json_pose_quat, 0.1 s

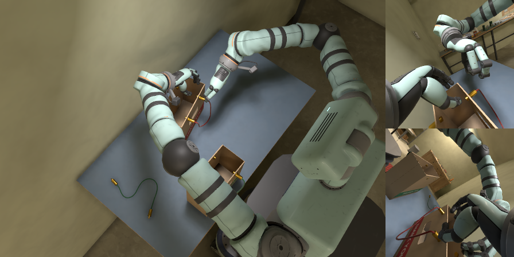R 475 -91 214, 17 39 -91, -10 92 38, 16, tips 14 20 91, 14 59 91, 6 37 62. L 538 -86 220, -33 -22 -92, -9 97 -20, 32, tips 13 -17 105, 17 -61 106, 3 -62 105. Base. Camera 172 406 1310, 23 -31 -92, -80 -60 0
{"right": {"position": [0.475, -0.091, 0.214], "rotation": [0.094, -0.035, 0.976, 0.196], "gripper": 0.016, "thumb": [0.014, 0.020, 0.091], "index": [0.014, 0.059, 0.091], "middle": [0.006, 0.037, 0.062]}, "left": {"position": [0.538, -0.086, 0.220], "rotation": [0.170, 0.028, -0.979, 0.109], "gripper": 0.032, "thumb": [0.013, -0.017, 0.105], "index": [0.017, -0.061, 0.106], "middle": [0.003, -0.062, 0.105]}, "base": [0.000, 0.000, 0.000]}

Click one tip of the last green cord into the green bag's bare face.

{"right": {"position": [0.475, -0.091, 0.213], "thumb": [0.014, 0.019, 0.091], "index": [0.014, 0.060, 0.092], "middle": [0.006, 0.037, 0.061]}, "left": {"position": [0.537, -0.069, 0.236], "rotation": [0.157, 0.034, -0.980, 0.115]}}
